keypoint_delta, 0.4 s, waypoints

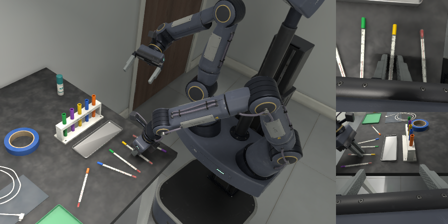R 5 749 1034, -43 48 -76, -87 1 50, 110. L 35 892 757, -28 93 22, 60 0 80, 18. Camera 907, 11 67 74, 99 -17 0

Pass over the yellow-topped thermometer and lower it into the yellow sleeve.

R500500500500500500500500500 L500500500491500488509500512
